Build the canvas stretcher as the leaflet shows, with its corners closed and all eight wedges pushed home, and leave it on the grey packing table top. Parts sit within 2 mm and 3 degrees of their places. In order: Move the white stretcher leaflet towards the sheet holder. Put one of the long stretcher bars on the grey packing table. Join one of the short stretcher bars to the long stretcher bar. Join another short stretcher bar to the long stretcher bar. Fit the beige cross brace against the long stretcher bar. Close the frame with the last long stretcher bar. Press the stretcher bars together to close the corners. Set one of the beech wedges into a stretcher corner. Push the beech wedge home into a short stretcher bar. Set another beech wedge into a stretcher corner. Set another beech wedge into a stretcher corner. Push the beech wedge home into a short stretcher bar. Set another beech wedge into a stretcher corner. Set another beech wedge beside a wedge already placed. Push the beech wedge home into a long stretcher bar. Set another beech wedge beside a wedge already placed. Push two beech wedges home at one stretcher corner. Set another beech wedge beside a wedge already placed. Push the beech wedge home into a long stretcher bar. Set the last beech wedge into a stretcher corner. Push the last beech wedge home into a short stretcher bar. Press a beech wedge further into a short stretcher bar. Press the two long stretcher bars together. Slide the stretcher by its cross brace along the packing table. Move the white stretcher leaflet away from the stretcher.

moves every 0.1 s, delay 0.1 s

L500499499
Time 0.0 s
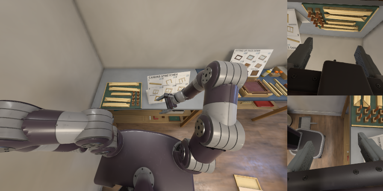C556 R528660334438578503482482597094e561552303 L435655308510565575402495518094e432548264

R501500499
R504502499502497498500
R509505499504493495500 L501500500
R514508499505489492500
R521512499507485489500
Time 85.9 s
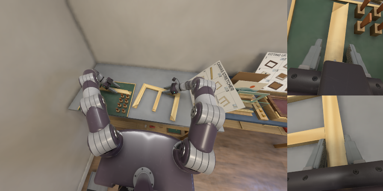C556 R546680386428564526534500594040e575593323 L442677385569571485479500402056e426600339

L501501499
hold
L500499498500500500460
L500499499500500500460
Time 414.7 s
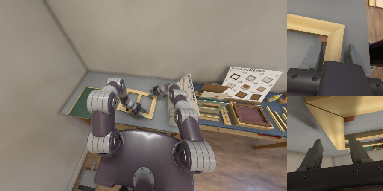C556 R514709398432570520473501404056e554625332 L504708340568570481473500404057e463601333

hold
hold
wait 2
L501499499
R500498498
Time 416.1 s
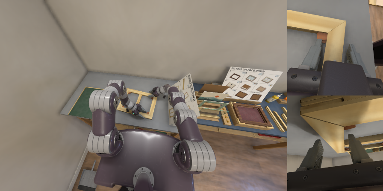C556 R513714397432571519473500404056e554632330 L504714339568570481472501404057e463606333

R500503498
L500500499
hold
R501499498500500500460 L500500499500500500460
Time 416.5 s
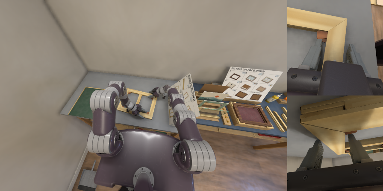C556 R513715397432571519473500404056e554633330 L504715340568571481472501404057e463607334

R501499498500500500460 L500500499500500500460
R500499498500500500461 L500499499500500500460
L500499499500500501490
L500499499500500501490
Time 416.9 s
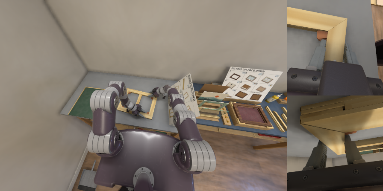C556 R513715397432571519473500404040e554634330 L504715340568571481472501404040e463607334

L500499499500500500490
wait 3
L501499500
R500499497
R500499496 L501499501
R500499495 L501499502
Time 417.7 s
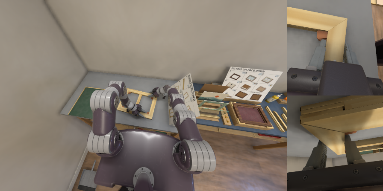C556 R513715397432571519473500404040e554633330 L504715340568571481472501404040e463607334

R499499495 L501499503
R499499495 L501499504
R499499494
L501499505
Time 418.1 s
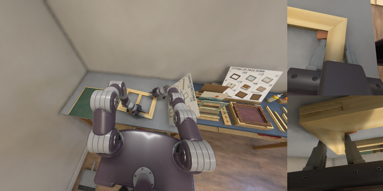C556 R513715397432571520472501404040e554631330 L504715340568571480472500404040e463607334

hold
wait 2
R498500494 L501499506
R498500493 L501499507
R498500492 L501499508
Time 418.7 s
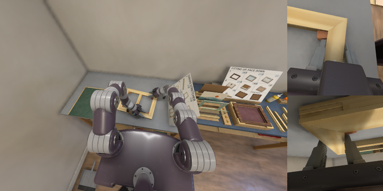C556 R513715397432571520472501404040e554631331 L504715340568571479472499404040e463608334

L502499509
R498501491
L502499510
hold
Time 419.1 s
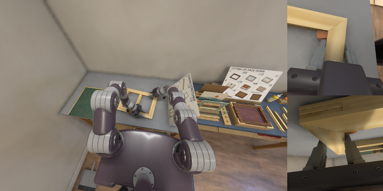C556 R514715397432571521472502404040e554630331 L504716340568570479471499404040e463608334

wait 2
R497501492 L501498508
R497501494 L501498506
R498501495 L500498504
R498501496 L500499502
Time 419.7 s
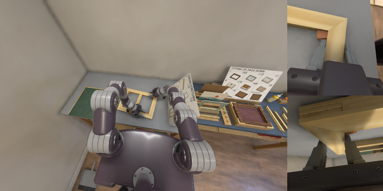C556 R514715397432571520472501404040e554631330 L504715340568570479472499404040e463608334

R499500497 L500499500
hold
hold
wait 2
R499499497500499500516 L500499499501500500516
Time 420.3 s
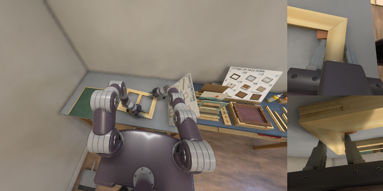C556 R514715397432571520472501404040e554632330 L504715340568571480472500404040e463608334

R500499498
R500498499500500500500
L501500498500500500500
R500494498 L501496498
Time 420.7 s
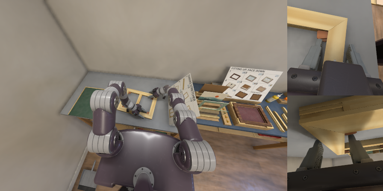C556 R513715397432571520473500404056e554632330 L504715340568571481472501404056e463607334

R501490498 L500491499
R501484498 L500485499
R500480498 L500481499
R499475499500499500500 L499481501500497500500
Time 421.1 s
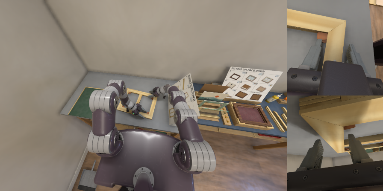C556 R514711397432571520472501404056e554624332 L504711340568571481472500404056e463602333

R500474499502496499500 L498484505500492500500
R506475496509490497500 L496490512500483500500
R513476493516484496500 L493496519500474499492
R519475490521478495500e506486501 L490499523500469499500e491500487
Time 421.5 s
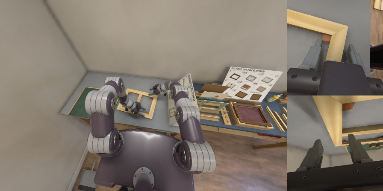C556 R515700396432571520482510402056e556611333 L503705344570571494491500400056e460597331

R523474489525475493500 L489500525500466500500
R525472487528474492500 L488499525501465500500
R526472487528474492484 L486499525501464501500
R526472487528474492500 L485500526500464501500
